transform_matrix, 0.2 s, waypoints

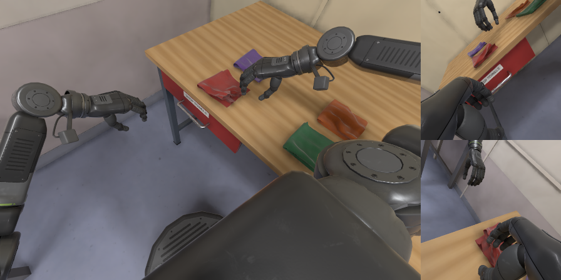R 349 -400 882, 14 12 -98, 75 64 18, 41, tips 14 19 124, 21 75 125, 4 75 126, -13 76 122, -28 78 109. L 490 -54 813, 0 -24 -97, 2 97 -24, 46, tips 15 -17 124, 21 -77 125, 4 -77 125, -13 -78 122, -28 -80 109. Base. Head -34 54. Camera 109 -44 1281, 38 -33 -87, -56 -83 7
right matrix: -0.648 0.749 0.136 0.349 0.761 0.638 0.117 -0.400 0.001 0.179 -0.984 0.882; gripper: 0.041; thumb: 0.014 0.019 0.124; index: 0.021 0.075 0.125; middle: 0.004 0.075 0.126; ring: -0.013 0.076 0.122; little: -0.028 0.078 0.109
left matrix: -1.000 0.020 -0.002 0.490 0.020 0.971 -0.238 -0.054 -0.003 -0.238 -0.971 0.813; gripper: 0.046; thumb: 0.015 -0.017 0.124; index: 0.021 -0.077 0.125; middle: 0.004 -0.077 0.125; ring: -0.013 -0.078 0.122; little: -0.028 -0.080 0.109
base: 0.000 0.000 0.000
head: -0.600 0.950

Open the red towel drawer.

right matrix: -0.649 0.749 0.135 0.349 0.761 0.638 0.117 -0.400 0.002 0.179 -0.984 0.882; thumb: 0.015 0.019 0.124; index: 0.021 0.074 0.125; ring: -0.013 0.075 0.122; little: -0.028 0.077 0.109
left matrix: -1.000 0.012 0.002 0.489 0.011 0.968 -0.249 -0.059 -0.004 -0.249 -0.968 0.809; gripper: 0.047; thumb: 0.015 -0.016 0.124; index: 0.021 -0.078 0.125; middle: 0.004 -0.078 0.125; little: -0.028 -0.081 0.109
